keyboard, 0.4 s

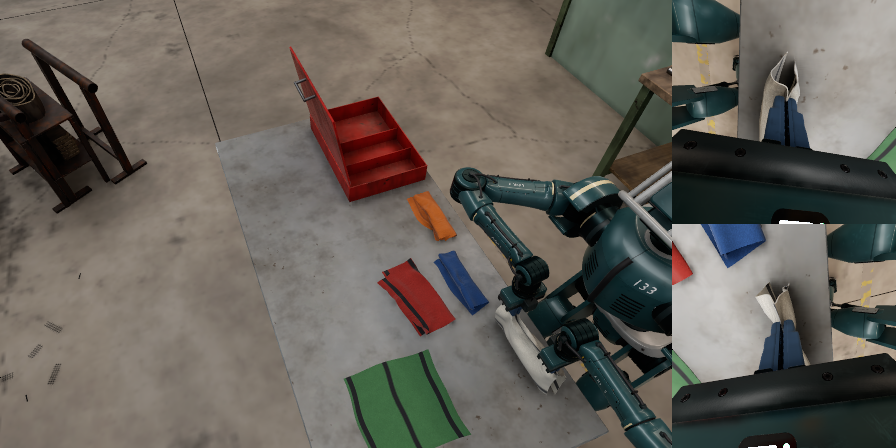R 467 1203 639, 6 100 2, 94 -7 34, 2. L 528 1203 474, 7 100 3, -94 7 -33, 2. Base. Camera 1319, -2 78 62, 100 3 0

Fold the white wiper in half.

R> a20 f12 s7 i2 l5 x2 L> a20 f11 s8 i1 l5 x1
